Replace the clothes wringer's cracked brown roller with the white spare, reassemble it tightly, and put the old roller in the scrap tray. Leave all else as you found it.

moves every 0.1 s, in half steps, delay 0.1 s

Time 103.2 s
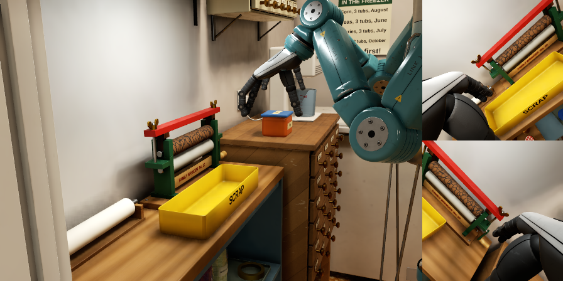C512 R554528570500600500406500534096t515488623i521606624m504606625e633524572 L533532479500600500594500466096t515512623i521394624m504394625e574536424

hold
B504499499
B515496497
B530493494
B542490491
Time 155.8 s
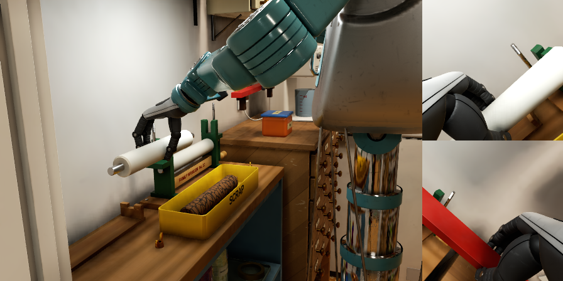C512 R539531611500600500409500541029t516525625i522568625m504569625e633492610 L469552477482598507590519461035t515480624i521430625m504429625e520497394

L540478600e484546583
L540480600e488542589
L540478600e491536594
L542480599e495528596
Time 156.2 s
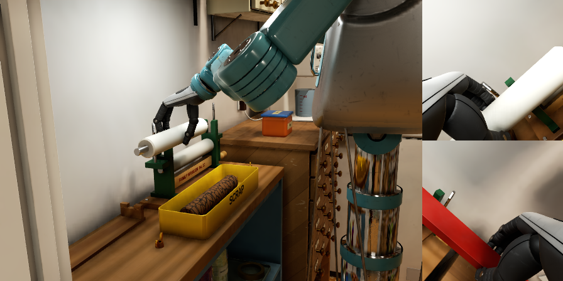C512 R539531611500600500409500541029t516525625i522568625m504569625e633493610 L478549498482598507590519461035t515480624i521430625m504429625e517507412

L542480599e499524598
L542478599t504470491i499519494e502518600
L542480599e505512601
L530482599e505502601
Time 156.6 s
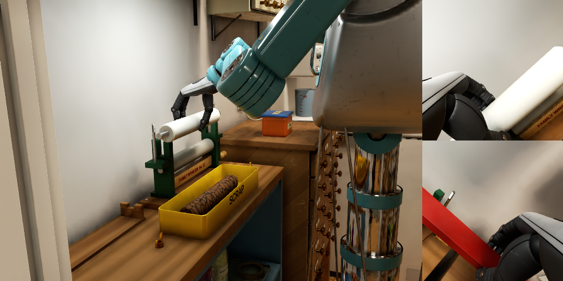C512 R539531611500600500409500541029t516525625i522568625m504569625e633492610 L487545520482598507590519461035t515480624i521430625m504429625e517513433

L512484601e505492601
L483492592e501480587
L449506575e496474569
L443518548e495478544
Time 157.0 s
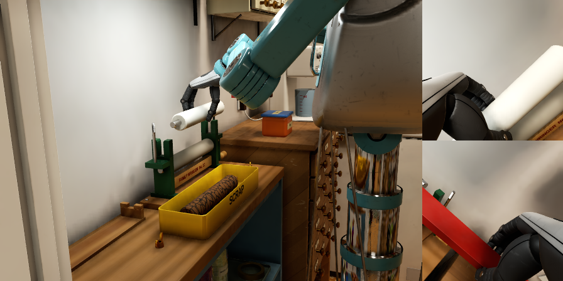C512 R539531611500600500409500541029t516525625i522568625m504569625e633492610 L490543541482598507590519460035t516480624i521430625m504430625e518511455

L466524521e498492520
L490520506e502500503
hold
hold
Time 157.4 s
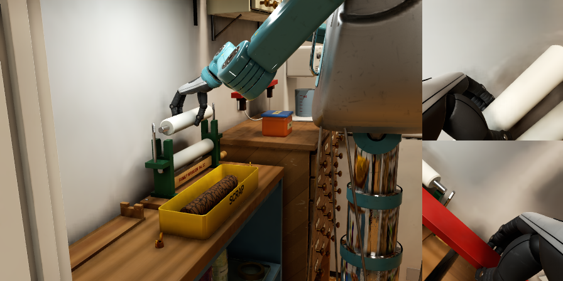C512 R539531611500600500409500541029t516525625i522568625m504569625e633492610 L482548548483598507590519460035t516480624i521430625m504430625e518509461

Lt501470491
hold
hold
hold
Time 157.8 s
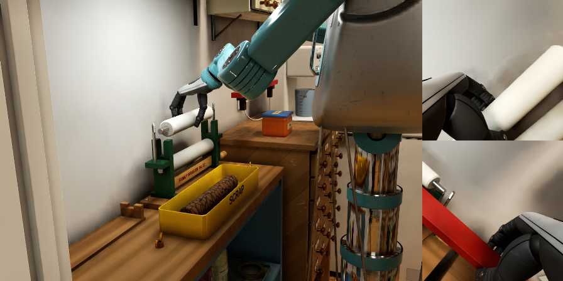C512 R539531611500600500409500541029t516525625i522568625m504569625e633492610 L482548548482598507590519460035t516480624i521430625m504430625e518509461

hold
hold
L499504498
L497514499
L498524501
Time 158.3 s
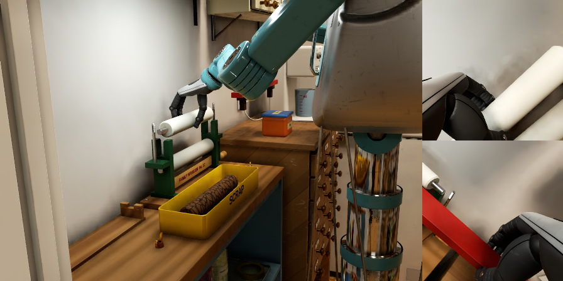C512 R539531611500600500409500541029t516525625i522568625m504569625e633492610 L481550548482598507590519460035t515480624i521430625m504430625e518509461

L499530503
L500534500
L502534499
L502534499
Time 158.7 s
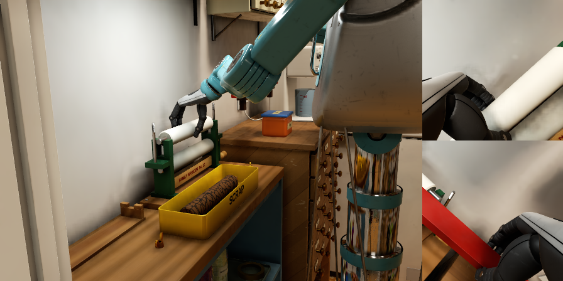C512 R539531611500600500409500541029t516525625i522568625m504569625e633492610 L481557548482598507590519460035t515480624i521430625m504430625e520510461

L503530501
L502520499
L502512499
hold
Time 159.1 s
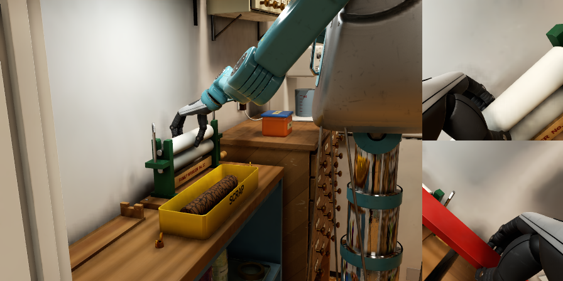C512 R539531611500600500409500541029t516525625i522568625m504569625e633492610 L481564548482598507590519460035t515480624i521430625m504430625e523512462

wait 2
L500502500t501484497i500510498m500505499
Lt501500500i500500501m500501500
Lt500501500i500499500m500499500
L500500500t500501500i500499500m500498500
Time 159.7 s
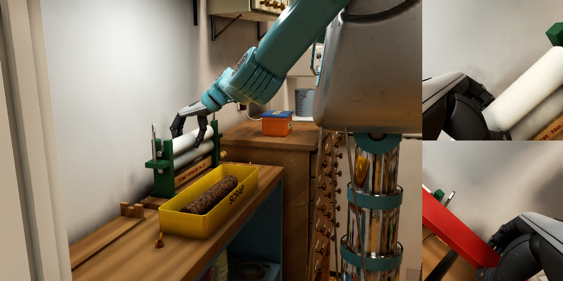C512 R539531611500600500409500541029t516525625i522568625m504569625e633492610 L481564548482598508590519460037t515481624i521429626m504429626e523512462

L500494500t500501500i500498500m500498500
L502482499t500502500i500497500m500497500
L500460500t500507500i500492500m500492500e484490494
L501438497t500509500i500489500m500490500e476486489
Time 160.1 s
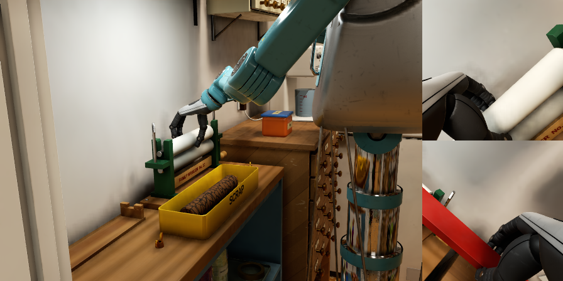C512 R539531611500600500409500541029t516525625i522568625m504569625e633492610 L481562548482598508590519460043t515484624i521426626m504426626e523512462

L504424481501500502500t500506500i500492500
L515420460502500503500t500501500i500497500
L523438431502500506500
R498498497 L530462410503500508500
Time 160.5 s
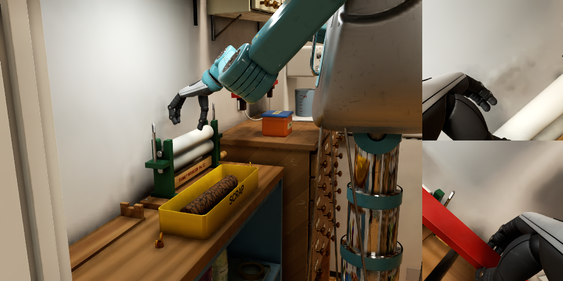C512 R539531611500600500409500541029t516525625i522568625m504569625e633492610 L482547544481598509589521460059t515491624i521417626m504417626e518510456

R487500480 L529478396504500510500e499512398
R476500458 L520480394504500510500e499504394
R462498437 L507484391505500511500e503496389
R451498422 L492490391504498514500e507488384
